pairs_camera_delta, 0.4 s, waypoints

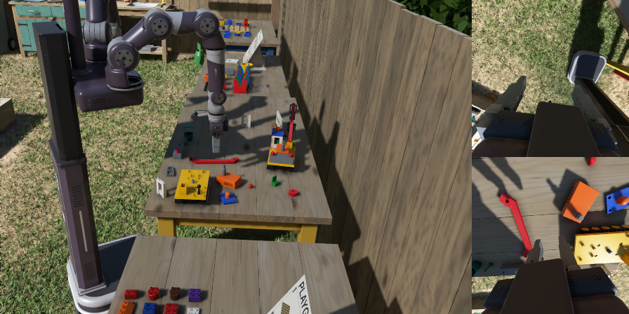R -81 -39 1709, -4 89 46, 10 46 -88, 34. L -611 -464 2160, -4 89 46, 49 42 -77, 94. Base. Camera 1677, 4 -89 -46

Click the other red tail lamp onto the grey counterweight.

R: position x=+129 y=+70 z=-69 rotation rx=+0.7 ry=-4.7 rz=-2.6 | L: position x=+0 y=+0 z=-1 | base forward=+0 left=+0 turn_left=+0.0
